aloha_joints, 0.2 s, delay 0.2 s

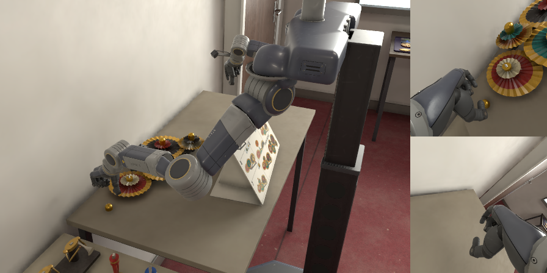R joints 86 59 -85 101 26 -86 67, 438 -479 1001, -1 1 -100, 53 -85 -1, 22, tips 17 21 106, 17 73 107, 7 43 74, -10 40 66, -21 39 60. L joints 53 56 -90 66 64 -40 -10, 591 260 866, 0 0 -100, -92 39 0, 22, tips 17 -21 106, 17 -72 107, 7 -44 74, -10 -40 66, -21 -39 59. Torso joints 683. Base. Camera -148 1166 1735, 34 -79 -50, -92 -40 0
[0.924, 0.969, -1.569, 1.147, 1.119, -0.695, -0.173, 0.23, 0.017, -0.021, 0.106, 0.017, -0.072, 0.107, 0.007, -0.044, 0.074, -0.010, -0.040, 0.066, -0.021, -0.039, 0.059, 1.496, 1.031, -1.479, 1.767, 0.462, -1.504, 1.172, 0.23, 0.017, 0.021, 0.106, 0.017, 0.073, 0.107, 0.007, 0.043, 0.074, -0.010, 0.040, 0.066, -0.021, 0.039, 0.060, 0.683, 0.000, 0.000, 0.000]

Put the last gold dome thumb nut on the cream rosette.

[0.923, 0.970, -1.540, 1.058, 1.249, -0.693, -0.368, 0.23, 0.017, -0.021, 0.106, 0.016, -0.072, 0.107, 0.007, -0.044, 0.074, -0.010, -0.040, 0.066, -0.021, -0.039, 0.059, 1.497, 1.031, -1.479, 1.767, 0.463, -1.504, 1.172, 0.23, 0.017, 0.021, 0.106, 0.017, 0.073, 0.107, 0.007, 0.044, 0.073, -0.010, 0.040, 0.066, -0.021, 0.039, 0.060, 0.683, 0.000, 0.000, 0.000]
